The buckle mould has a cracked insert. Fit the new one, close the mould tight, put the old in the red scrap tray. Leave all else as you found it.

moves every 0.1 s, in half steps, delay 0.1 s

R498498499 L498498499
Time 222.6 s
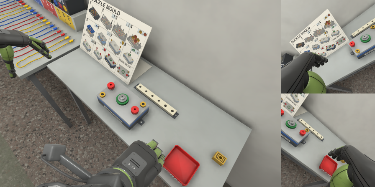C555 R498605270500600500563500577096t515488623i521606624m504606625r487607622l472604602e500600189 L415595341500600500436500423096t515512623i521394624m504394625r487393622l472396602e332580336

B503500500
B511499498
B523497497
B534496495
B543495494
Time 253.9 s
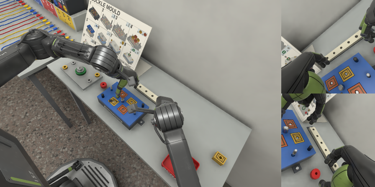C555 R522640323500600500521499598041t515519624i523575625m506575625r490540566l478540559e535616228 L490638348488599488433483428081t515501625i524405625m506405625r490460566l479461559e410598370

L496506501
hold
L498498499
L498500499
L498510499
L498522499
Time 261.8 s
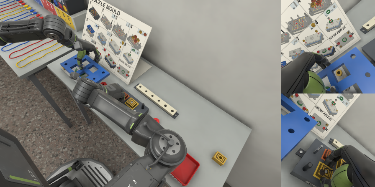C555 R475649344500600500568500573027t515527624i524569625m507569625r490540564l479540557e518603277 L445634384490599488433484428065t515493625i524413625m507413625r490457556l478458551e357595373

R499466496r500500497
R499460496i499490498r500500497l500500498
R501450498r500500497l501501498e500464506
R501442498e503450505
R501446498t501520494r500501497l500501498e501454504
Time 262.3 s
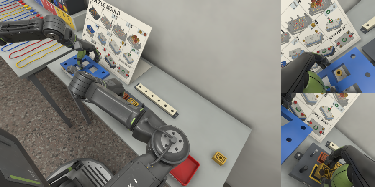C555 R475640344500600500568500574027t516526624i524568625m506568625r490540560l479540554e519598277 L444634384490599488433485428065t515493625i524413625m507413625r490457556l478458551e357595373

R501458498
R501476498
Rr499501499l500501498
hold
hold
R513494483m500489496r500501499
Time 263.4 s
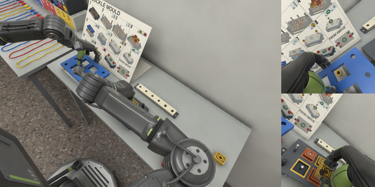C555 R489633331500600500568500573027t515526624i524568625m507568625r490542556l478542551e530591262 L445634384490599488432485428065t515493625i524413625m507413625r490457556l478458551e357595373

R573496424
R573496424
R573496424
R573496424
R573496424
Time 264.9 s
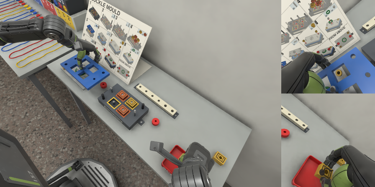C555 R543641280500600500568500574027t515526624i524568625m507568625r490542556l478542551e530591184 L445634384490599488433485428065t515493625i524413625m507413625r490457556l478458551e357595373

R499540498
R497520497
hold
R498496499
hold
hold
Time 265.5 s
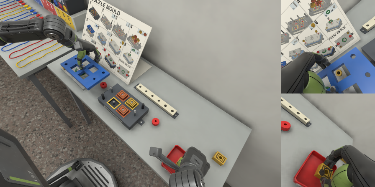C555 R543647280500600500568500574027t515526624i524568625m507568625r490542556l478542551e530592184 L445634384490599488432485428065t515493625i524413625m507413625r490457556l478458551e357595373

hold
R498506499
R498518501
R497524503
R499526502t501515496i499492498m499492498r500501500
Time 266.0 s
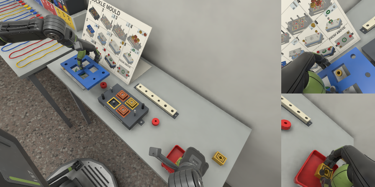C555 R543650280500600500568500574027t515526624i524568625m507568625r490542556l478542551e530592185 L445634384490599488433485428065t515493625i524413625m507413625r490457556l478458551e357595373

R500522500t500505499i500497499m500497499
R498516499t500499500i500501500m500501500r500499500
R498506499t500497500i500503500m500503500r500499500
R499500498t500496500i500505500m500505500
Rt500493500i500508500m500507500r500499504l500498504
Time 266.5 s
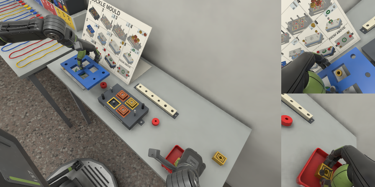C555 R543655281500600500568500574032t515523624i524570625m507570625r490542556l478542551e531594186 L445634384490599488433485428065t515493625i524413625m507413625r490457556l478458551e357595373

R499496498i500505500l500499503
R499480498r500499507l501498506
R502460499t500495500i500504500m500504500
R518448503m500504500r500500504l500500503
R540450504r500500502l500500502
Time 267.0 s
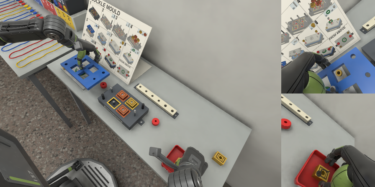C555 R543650281500600500568500574048t515516624i524578625m507578625r490540564l479539557e530593185 L445634384490599488433485428065t515493625i524413625m507413625r490457556l478458551e357595373

R570468508r500500502l500500502
R592488511
R602496512
R604498512e517496531
R598500511e517498537
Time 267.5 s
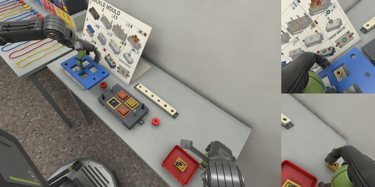C555 R568644285499600500568501574051t515514624i524580625m507580625r490540566l479539559e534592191 L445634384490599488433485428065t515493625i524413625m507413625r490457556l478458551e357595373

R590498511
R563506506501502498500
R534512503
R513510499
hold
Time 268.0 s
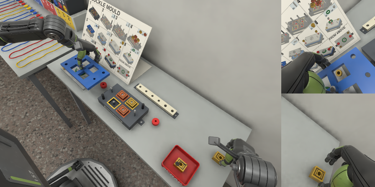C555 R583646287500600500568500573051t515514624i524580625m507580625r490540566l479539559e536593198 L445634384490599488433485428065t515493625i524413625m507413625r490457556l478458551e357595373

hold
hold
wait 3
R497496497
hold
R498496499
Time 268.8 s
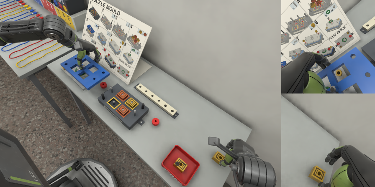C555 R583646287500600500568500573051t515514624i524580625m507580625r490540566l479539559e536593198 L445634384490599488433485428065t515493625i524413625m507413625r490457556l478458551e357595373

hold
R498508499 Lt502470495i498518498m500516498
R496526501
R494538500t500505500i500495500m500495500
R496540501
R498530499t500505500i500495500m500495500
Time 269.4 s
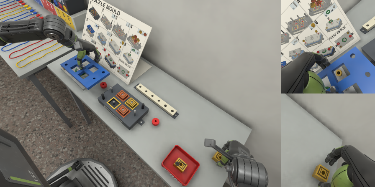C555 R582653287500600500568500573047t515516624i524577625m507578625r490540566l479539559e536595198 L445634384490599488433485428064t515493624i524413625m507413626r490457556l478458551e357595373

Rt500504500i500495500m500495500
R499500498t500504500m500495500
Rt500504500i500496500m500495500
Rt500504500i500496500m500495500
Rt500504500i500496500m500494500
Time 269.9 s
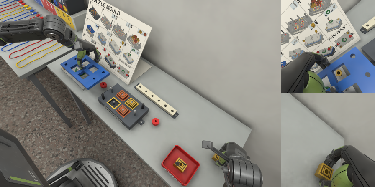C555 R582656287500600500568500573032t515523624i524570625m507570626r490540566l479539559e536596199 L445634384490599488432485428064t515493624i524413625m507413626r490457556l478458551e357595373

Rt500504500i500495500m499500500
Rt500499500i500495500
R499492498t500507498i499498499m500495498r500500499
R499484498t501516496i499494498m500490497r500500497l500500498
R498474499t502523493i498492497m500488496l501500497
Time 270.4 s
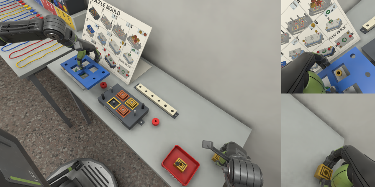C555 R582655287500600500568500573029t515524624i524567625m506568625r490540565l479539559e536596199 L445634384490599488433485428064t515493624i524413625m507413626r490457556l478458551e357595373

R498466499t502522494i499491498r500500497
R498464499r500500497l501501498
R498466499i499490497r500500497l500500498
R498472499i499490497r500500497l500500498
hold
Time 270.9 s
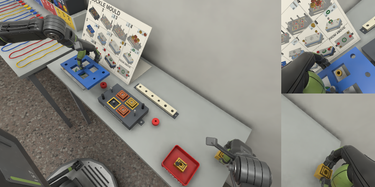C555 R582648287500600500568500573027t516525624i524567625m507567625r490540561l479540555e536594198 L445634384490599488433485428064t515493624i524413625m507413626r490457556l478458551e357595373

Rr500501497l500501498
hold
hold
R483488508t501521494m499489496r499501498l500501498
R464478518
R443466531
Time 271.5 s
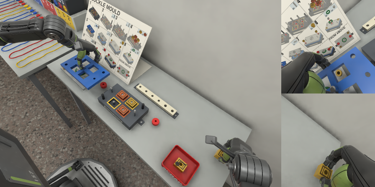C555 R579645289500600500568500573027t515525624i524567625m506567625r490542556l478541551e536593198 L445634384490599488433484428064t515493624i524413625m507413626r490457556l478458551e357595373

R428460539
R419456543500498500500
R416456544
R413462548e511486536
R411470547
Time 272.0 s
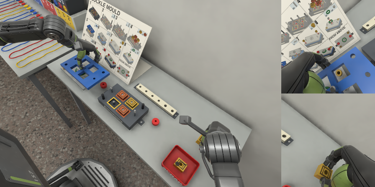C555 R558635300500600500568500574027t515525624i524567625m506567625r490542556l478542551e538591204 L445634384490599488433485428064t515493624i524413625m507413626r490457556l478458551e357595373

R409482549
R407492548
R407496548
R407496548
R406496550
